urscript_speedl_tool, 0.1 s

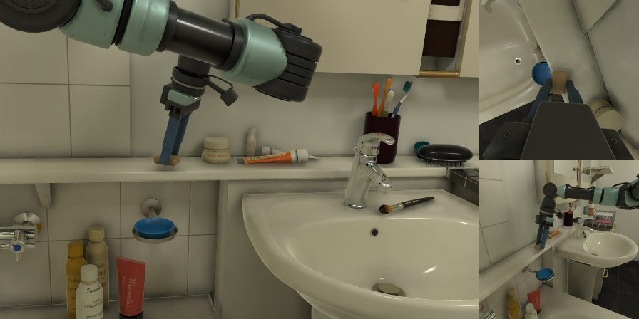R -123 264 948, -24 96 11, 28 -4 96, 31. Camera 1180, 1 27 96, 100 -5 0

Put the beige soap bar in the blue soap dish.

speedl(in_tool([-0.072, -0.131, -0.012, -0.27, -0.03, 1.17]), a=5)
rq_move(255)
